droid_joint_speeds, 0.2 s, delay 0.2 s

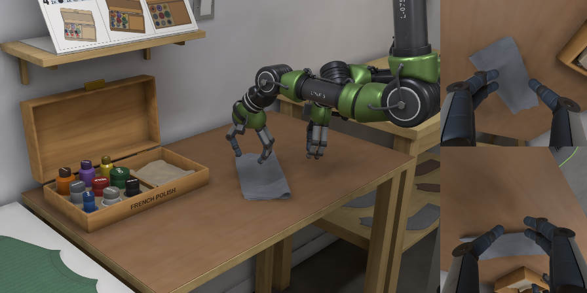R joints -58 -1 91 -41 -87 -82, 354 75 909, 8 11 -99, -81 59 0, 33, tips 0 -25 145, 12 25 146, -12 25 146. L joints 8 -19 111 -5 -51 -159, 412 255 927, 6 -14 -99, 91 41 0, 49, tips 0 34 146, 12 -33 147, -12 -32 147. Torso joints 802. Base. Camera -577 1216 1527, 70 -60 -39, -65 -76 1

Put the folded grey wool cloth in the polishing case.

[0.00, -0.01, 0.01, 0.00, 0.00, 0.00, 0.71, 0.000, 0.000, 0.000, 0.000, 0.000, 0.000, 0.000, 0.000, 0.000, 0.00, 0.00, 0.00, 0.00, 0.00, 0.00, 0.60, 0.000, 0.000, 0.000, 0.000, 0.000, 0.000, 0.000, 0.000, 0.000, 0.000, 0.000, 0.000, 0.00]
